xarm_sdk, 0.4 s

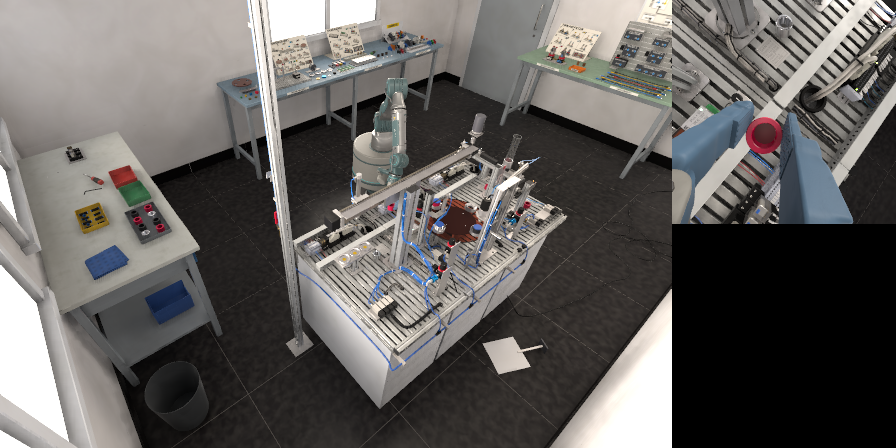R 498 -412 949, 17 -39 -90, -91 -41 0, 37. Base. Camera 1521 -1584 2240, -57 46 -68, 62 78 0
arm.set_servo_cartesian([497.5, -412.2, 948.7, 180.0, -25.3, -65.7])
arm.set_gripper_position(351)
base.move(0.0, 0.0, 0.0)

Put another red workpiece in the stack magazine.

arm.set_servo_cartesian([473.0, -293.0, 999.4, 179.1, -24.7, -54.8])
arm.set_gripper_position(295)
base.move(0.0, 0.1, 0.0)
